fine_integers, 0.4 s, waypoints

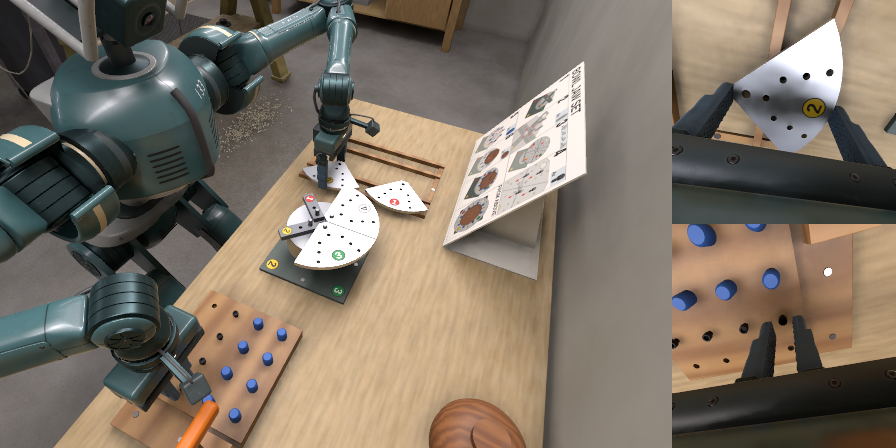R 334 -337 56, -1 0 -100, 0 -100 0, 19. L 325 220 27, 0 0 -100, 1 -100 0, 98. Base. Camera 592 -429 617, -24 62 -75, 91 41 5
33397,-33712,5630,31370,-49,-79,1920,32513,21994,2739,-31414,-81,-56,9831,0,0,0

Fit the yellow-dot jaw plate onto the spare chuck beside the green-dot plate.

33389,-33737,5606,31371,-50,-78,1920,32630,20979,8081,-31383,1348,-54,8853,-4,4,0
